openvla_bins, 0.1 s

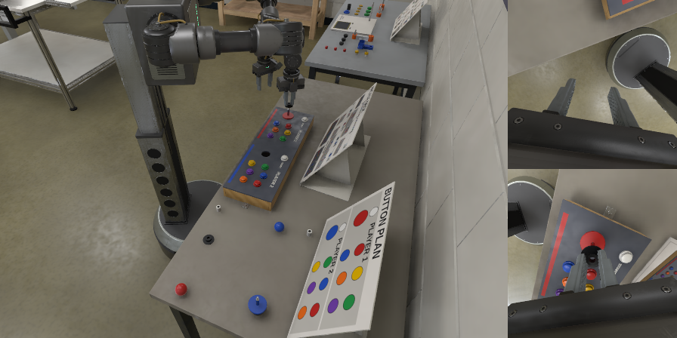R 157 -298 1400, 1 71 71, 97 -17 15, 19. L 52 -406 1529, 1 71 71, -83 40 -39, 52. Base. Camera 907, -1 -71 -70

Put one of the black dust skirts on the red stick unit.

128 131 131 128 128 128 0 128 128 128 128 128 128 120 128 128 128
